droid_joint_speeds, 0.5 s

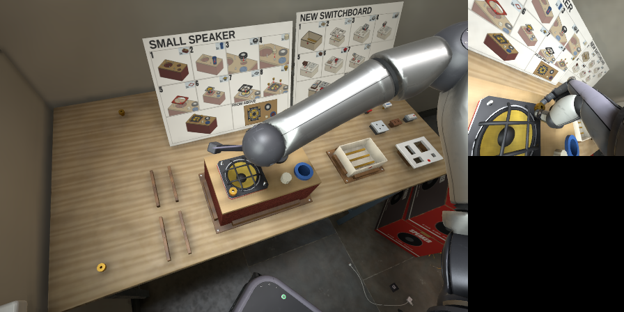R joints 128 53 38 122 -108 -88 136, 438 -257 142, 0 0 -100, 32 -95 0, 4, tips 12 27 104, 13 51 105, 6 37 53, -8 36 47. Torso joints 802. Base. Camera 338 49 630, 23 -47 -85, -82 -56 9

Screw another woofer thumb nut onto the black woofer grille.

[-0.05, -0.08, 0.04, -0.10, 0.16, -0.07, 0.21, 1.00, 0.002, 0.000, 0.000, 0.000, 0.000, 0.000, 0.000, 0.000, 0.000, 0.000, 0.000, 0.000, 0.000, 0.000, 0.000, 0.000]
